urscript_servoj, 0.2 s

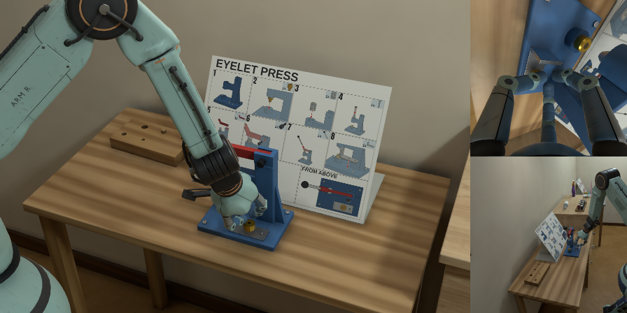R joints 56 38 118 94 26 -126, 329 -377 839, 47 -7 -88, 84 -29 47, 10, tips 0 -11 145, 12 7 146, -12 7 146. Torso joints 279. Base. Camera -668 -692 1748, 77 26 -59, 29 -96 -4
servoj([0.9760, 0.6687, 2.0641, 1.6398, 0.4580, -2.2015])
rq_move(237)
set_thumb([0.000, -0.011, 0.145])
set_index([0.012, 0.007, 0.146])
set_middle([-0.012, 0.007, 0.146])
set_torso([0.279])
set_base([0.000, 0.000, 0.0000])

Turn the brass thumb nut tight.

servoj([0.9706, 0.6865, 2.0250, 1.5984, 0.4565, -2.1499])
rq_move(231)
set_thumb([0.000, -0.016, 0.148])
set_base([0.000, 0.000, 0.0001])
